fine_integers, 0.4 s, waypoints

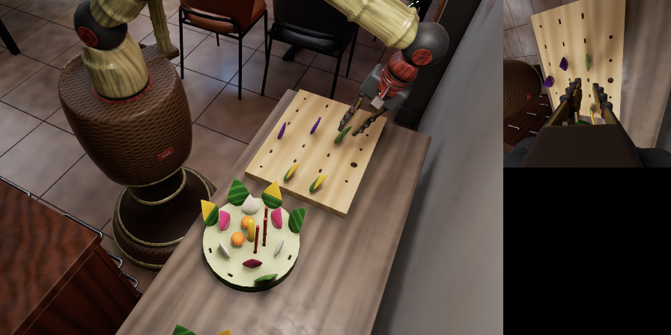R 621 344 969, -29 -10 -95, 91 29 -31, 23. Base. Camera 935 -266 1640, -46 39 -80, 66 75 -1
62119,34402,96945,-17297,-23738,3786,2340,0,0,0

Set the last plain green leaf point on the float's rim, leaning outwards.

60238,38629,95611,-16796,-24122,3832,2343,13,10,1
